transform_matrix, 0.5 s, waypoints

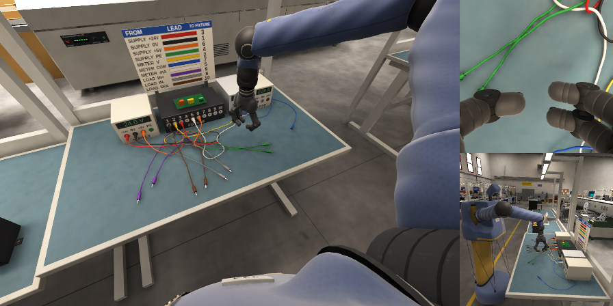R 748 -259 100, 8 -4 -100, 86 51 5, 22, tips 0 -23 159, 15 21 161, -15 22 160. Base. Head -15 48. Camera 133 -26 639, 64 -17 -75, -26 -97 0
matrix: -0.505 0.859 0.079 0.748 0.860 0.509 -0.040 -0.259 -0.075 0.048 -0.996 0.100; gripper: 0.022; thumb: 0.000 -0.023 0.159; index: 0.015 0.021 0.161; middle: -0.015 0.022 0.160
base: 0.000 0.000 0.000
head: -0.260 0.837

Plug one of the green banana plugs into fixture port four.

matrix: -0.020 0.998 -0.064 0.688 0.998 0.016 -0.063 -0.335 -0.062 -0.066 -0.996 0.060; thumb: 0.000 -0.024 0.159
